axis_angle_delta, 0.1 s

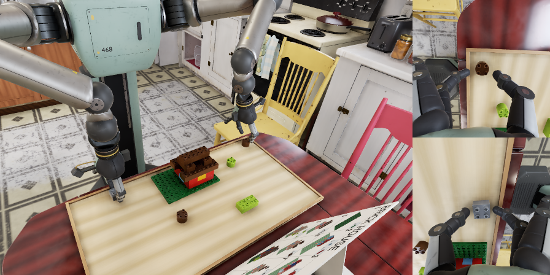R 469 -177 792, 0 0 -100, -100 -8 0, 43, tips 0 -31 145, 23 103 129, 0 30 147, -23 103 129. L 462 338 819, 1 24 -97, 100 -3 0, 43, tips 0 31 145, 23 -101 131, 0 -29 147, -23 -103 129. Base. Camera 1050 -279 1411, -65 47 -60, 55 83 7

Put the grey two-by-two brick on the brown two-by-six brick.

right position: 0.0 0.0 0.0; gripper: 3.4; thumb: 0.0 0.6 0.0; index: 0.0 0.1 0.0; middle: 0.0 -0.6 0.0; ring: 0.0 0.0 0.0
left position: 0.0 0.0 0.0; thumb: 0.0 0.0 0.0; index: 0.0 -0.2 -0.2; middle: 0.0 0.0 0.0; ring: 0.0 0.1 0.1
base: 0.0 0.0 0.0
